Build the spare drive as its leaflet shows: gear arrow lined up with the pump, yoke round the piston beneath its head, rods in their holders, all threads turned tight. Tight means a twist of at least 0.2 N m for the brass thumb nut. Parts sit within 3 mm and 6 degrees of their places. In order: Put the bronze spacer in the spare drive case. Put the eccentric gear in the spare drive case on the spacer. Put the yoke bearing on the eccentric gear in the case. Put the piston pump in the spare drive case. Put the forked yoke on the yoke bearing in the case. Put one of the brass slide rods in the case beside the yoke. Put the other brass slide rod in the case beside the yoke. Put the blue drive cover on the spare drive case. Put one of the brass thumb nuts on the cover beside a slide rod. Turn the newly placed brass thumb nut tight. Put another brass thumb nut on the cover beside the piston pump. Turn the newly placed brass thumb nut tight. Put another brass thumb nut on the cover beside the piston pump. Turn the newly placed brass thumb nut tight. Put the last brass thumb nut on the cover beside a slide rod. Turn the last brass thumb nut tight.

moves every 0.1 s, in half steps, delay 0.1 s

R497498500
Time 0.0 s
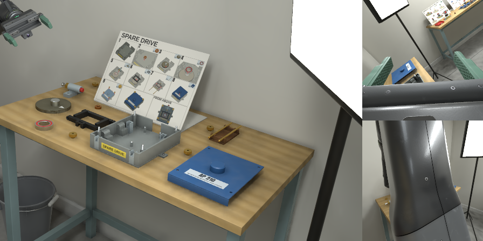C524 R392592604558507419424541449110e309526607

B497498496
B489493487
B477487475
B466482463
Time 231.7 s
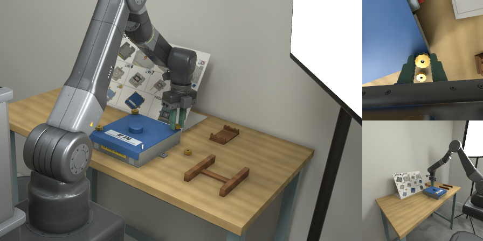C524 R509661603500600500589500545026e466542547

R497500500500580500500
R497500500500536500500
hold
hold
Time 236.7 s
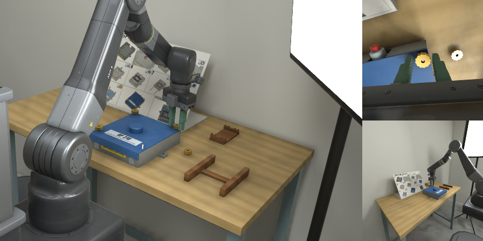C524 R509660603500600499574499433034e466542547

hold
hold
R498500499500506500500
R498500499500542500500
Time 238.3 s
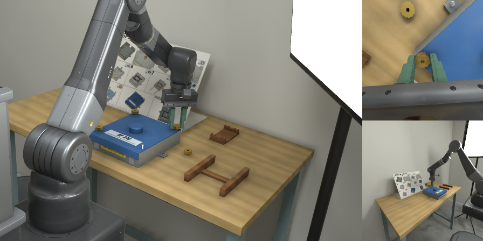C524 R509660603500600500400500491026e466542547

R497500497498610499500
R497500497500610500500
R497500497500610500500
R497500497500610500500
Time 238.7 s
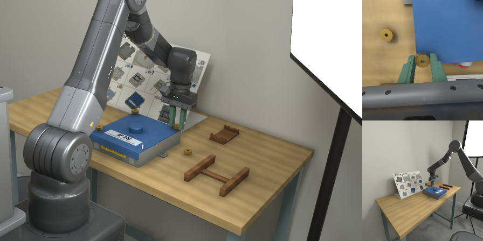C524 R509660603500600500427500568026e466542547

R497500497500610500500
R497500497500610500500
R497500497500610500500
R497500497500610500500
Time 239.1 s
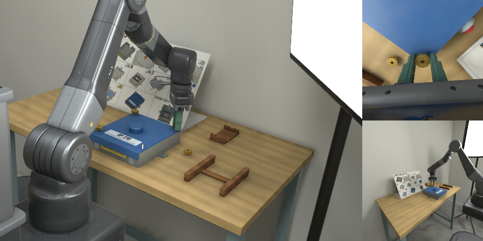C524 R509660603500600500501500600026e466542547

R497500497500610500500
R496500499500610500500
R496500499500610500500
R497500500500610500500
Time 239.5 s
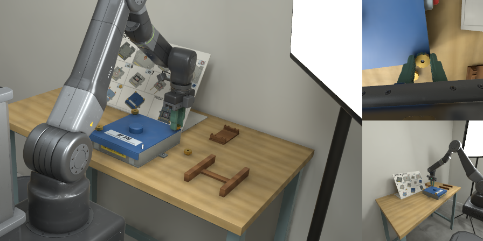C524 R509661603500600500575500566026e466542547

R497500500500604500500
R497500500500568500500
R497500500500526500500
hold
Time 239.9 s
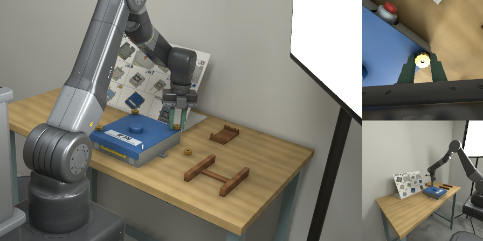C524 R509661603500600500599500510026e466542547

hold
R498498499500500500500
hold
hold
hold
R498498499500500500500
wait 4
R498498499500500500510
R498498499500500500509
hold
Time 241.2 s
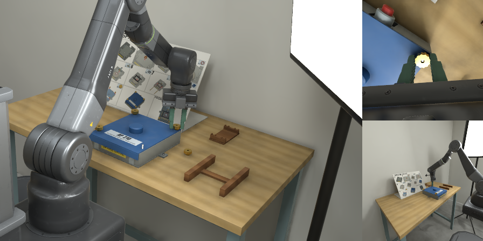C524 R509661603500600499600500509026e466542547

hold
R500500497500474500500
R498500499500428500500
R498500499500400500500
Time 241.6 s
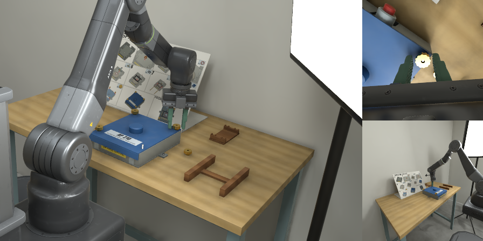C524 R509661603500600499597500525035e466542547

R498500499500392500500
R498500499502390501500
R498498499502390501500
R500498497500390500500
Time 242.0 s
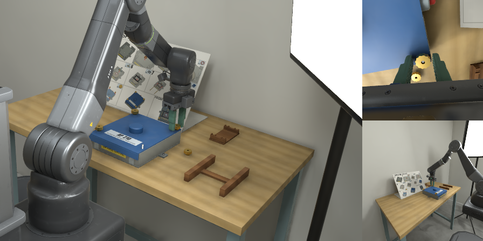C524 R509661603500600500548500588035e466542547

R500498497500390500500
R498498499500390500500
R500498500500390500500
R500500497500392500500
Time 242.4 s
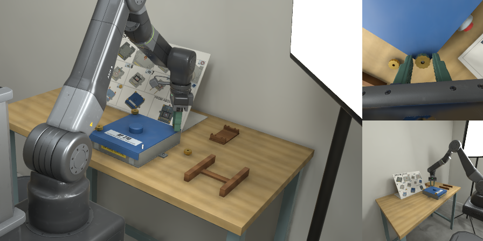C524 R509661603500600500467500594035e466542547

R500500497500392500500
R498498499500390500500
R498498499500390500500
R500498497500390500500
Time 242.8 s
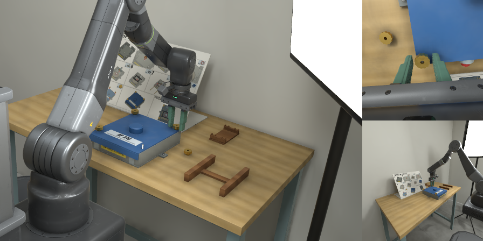C524 R509661603500600500408500539035e466542547

R500498497500390500500
R498498499500390500500
R498498499499390502500
R500500500500392500500
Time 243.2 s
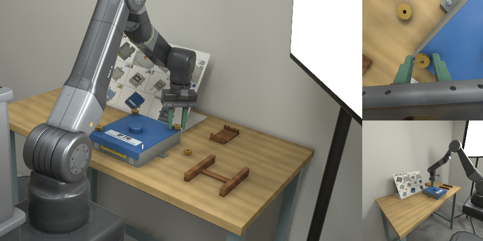C524 R509661603500600499409500457035e466542547

R501500498502392501500
R500498497500390500500
R500498497500390500500
R498498499500390500500
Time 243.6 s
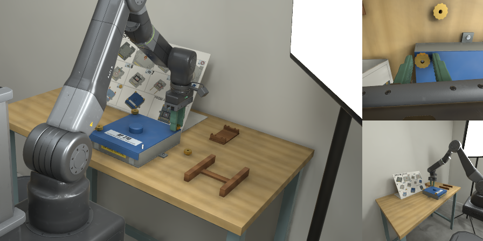C524 R509661603500600499470499404035e466542547

R498498499502390501500
R498498499502416501500
R500500497500460500500
hold
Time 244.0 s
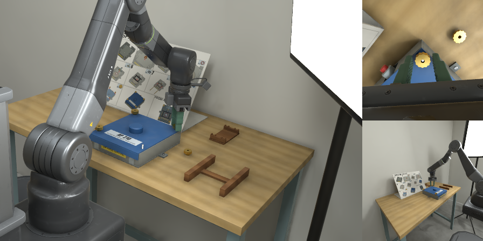C524 R509661603500600499538500407035e466542547

R498498499
R498498499500500500466
hold
hold
hold
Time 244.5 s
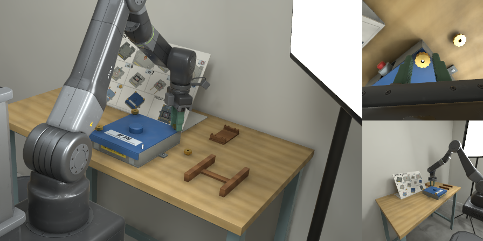C524 R509661603500600499539499408026e466542547

hold
hold
R500498500500524500500
R500498500501568498500
R500498500501596498500
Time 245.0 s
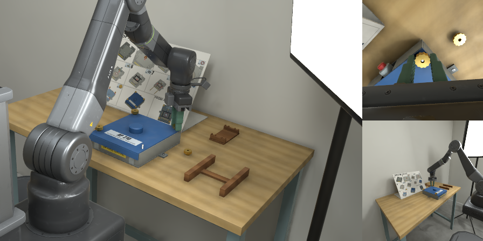C524 R509661603500600499526499403026e466542547

R501498498500604500500
R500498497500604500500
R500498497500604500500
R500498497498606499500
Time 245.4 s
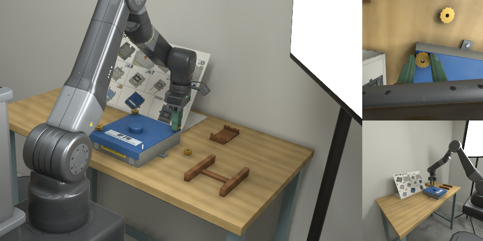C524 R509661603499600500450499413026e466542547

R500498497498606499500
R500498497498604499500
R498498496500604500500
R498498496500606500500
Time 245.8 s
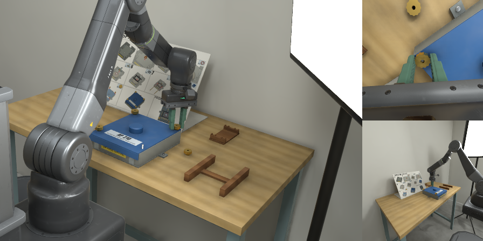C524 R509661603500600499403499475026e466542547

R498498496498606499500
R498498496498604499500
R498498496498604499500
R498498496500606500500
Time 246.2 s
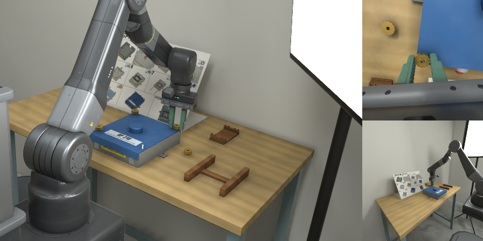C524 R509661603500600500415500552026e466542547

R497500497500606500500
R497500497498604499500
R497498497498604499500
R497498497500606500500
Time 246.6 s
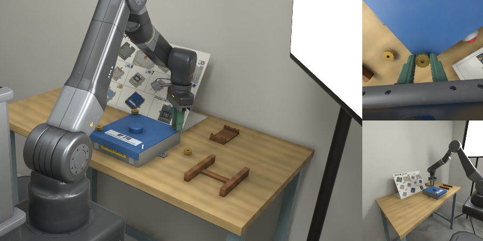C524 R509661603500600500478500598026e466542547

R497498497500606500500
R496498499500606500500
R498500499500606500500
R498500499500584500500
